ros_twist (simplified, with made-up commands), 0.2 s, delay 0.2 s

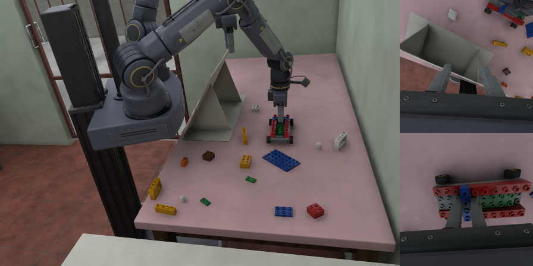R 529 -68 796, 0 0 -100, -33 -94 0, 14. L 380 61 1056, 0 0 -100, 0 -100 0, 53. Base. Camera 198 -1153 1417, 2 87 -50, 99 -10 -14

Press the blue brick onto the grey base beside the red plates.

right_twist: {linear: {x: -0.002, y: 0.000, z: -0.025}, angular: {x: 0.00, y: 0.00, z: 0.00}}
right_gripper: {position: 0.000}
left_twist: {linear: {x: 0.000, y: 0.000, z: 0.000}, angular: {x: 0.00, y: 0.00, z: 0.00}}
left_gripper: {position: 0.054}
cmd_vel: {linear: {x: 0.000, y: 0.000}, angular: {z: 0.00}}
